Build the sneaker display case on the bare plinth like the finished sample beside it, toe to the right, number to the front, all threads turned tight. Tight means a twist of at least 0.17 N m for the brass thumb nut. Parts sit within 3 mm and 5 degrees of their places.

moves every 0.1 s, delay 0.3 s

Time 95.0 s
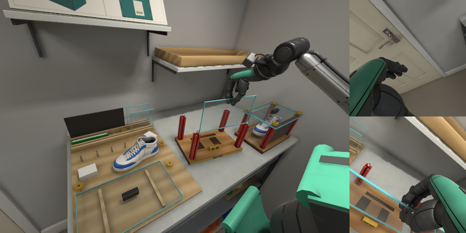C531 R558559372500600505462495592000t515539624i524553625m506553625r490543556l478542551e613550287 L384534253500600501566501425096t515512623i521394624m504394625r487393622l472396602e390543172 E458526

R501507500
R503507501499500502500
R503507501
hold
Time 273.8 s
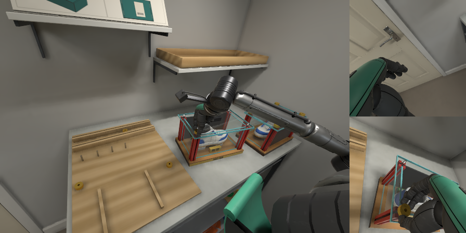C531 R529585359500600500503500600016t514531624i523562625m505561624r490542556l478542551e606555301 L384535253500600501566501425096t515512623i521394624m504394625r487393622l472396602e390542171 E458526

R499499502501522499500
R500499502500512499500
R500500502500509499500
R500500502500509499500
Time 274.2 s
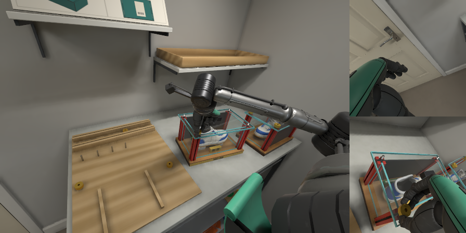C531 R530585359500600501549499587016t513531624i523562625m505561624r490542556l478542551e599548312 L384535253500600501567501425096t515512623i521394624m504394625r487393622l472396602e390542171 E458526

R499500502500509499500
R500500502500509500500
R500500502500508500500
R500500501500509500500
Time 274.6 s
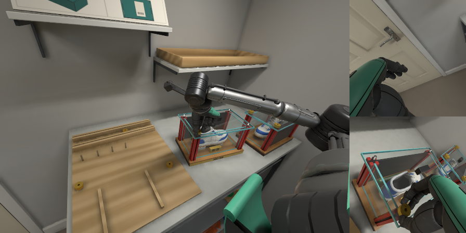C531 R530585359500600501561499579016t513531624i523562625m505561624r490542556l478542551e596545315 L384535253500600501566501425096t515512623i521394624m504394625r487393622l472396602e390542171 E458526

R500500501500509499500
R498500501500508499500e491492508
R498500501500508500500i499489496m501494497r500501499
R500500501500517500500
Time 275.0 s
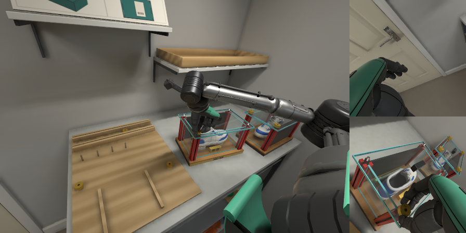C531 R530585359500600501571500571016t514531624i523562625m505561624r490542556l478542551e594543317 L384535253500600501566501425096t515512623i521394624m504394625r487393622l472396602e390542171 E458526

R501500501500535500500e474454512
R501499502500542499500
R502498502500533499500t506518494i497487496m499490497
hold
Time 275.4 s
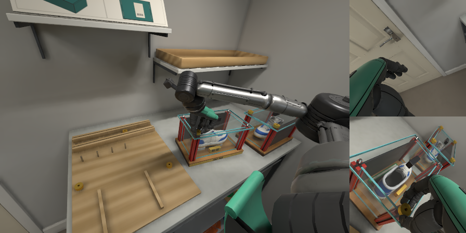C531 R529585359500600500581500559016t513532624i524563625m507563624r490543556l478542551e590541320 L384535253500600501566501425096t515512623i521394624m504394625r487393622l472396602e390542171 E458526

Rt507520493m499491497
hold
Rt505516495i499491497m500494498
R500500501500498499500t501507498i500497499m500498499
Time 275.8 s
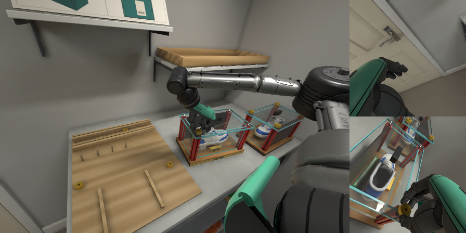C531 R530584359501600500596499527016t513532624i523563625m506562625r490543556l478542551e584528323 L384535253500600501567501425096t515512623i521394624m504394625r487393622l472396602e391542171 E458526

R501499501500495499500t499500500i500501500m500501500
R501499501500489499500t499499500i500501500m500502500
R501498501500482500500t499499500i500502500m500503500
R500498500500467500500t499499500i500502500m500503500
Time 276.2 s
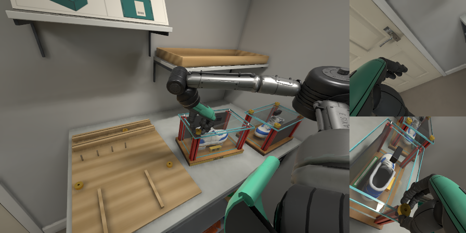C531 R530584359501600500596499528017t514531624i524563625m506562625r490543556l478542551e583528323 L384534253500600501566501425096t515512623i521394624m504394625r487393622l472396602e390542171 E458526

R499498500500453500500t499497499i500504500m500504500
R499499499500444500500i500502500e535561473
R500499500500442500500t500497500i500502500r500499501l500499501e535554463
R503500500500442499500t501498500r500500503l500499504
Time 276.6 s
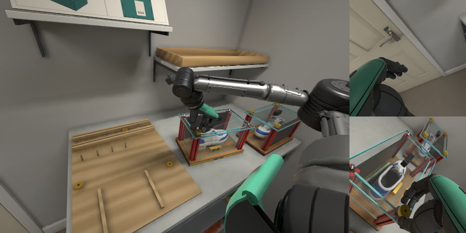C531 R530584359501600500581499558022t513528625i524566625m506565625r490543556l478542551e588533320 L384535253500600501566501425096t515512623i521394624m504394625r487393622l472396602e390542171 E458526

R502500500501442499500r500499504l500499503
R500499500501442500500t502500500r500498507l501499506
R499500499500442500500l501499504e512526467
R499500499499442500500r500499505l500500503
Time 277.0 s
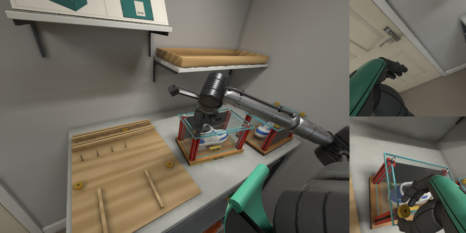C531 R529584359501600499516501599028t513525624i524568625m506568625r490542558l478541553e601554307 L384535253500600501566501425096t515512623i521394624m504394625r487393622l472396602e390542171 E458526

R499500500499441500500r500500502l500500502e502510491
R499500500499441501500r500500502e497505503
R499500500499441501500
R499500499499442501500e491486524
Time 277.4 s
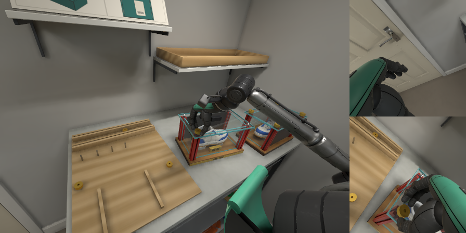C531 R529583359502600500441501581028t515525624i524568625m506568625r490540564l478540558e607565294 L384534253500600501566501425096t515512623i521394624m504394625r487393622l472396602e390542171 E458526

R499500500499442500500l501499501
R500499500499442500500
R500499500500441500500
R501499500500442500500
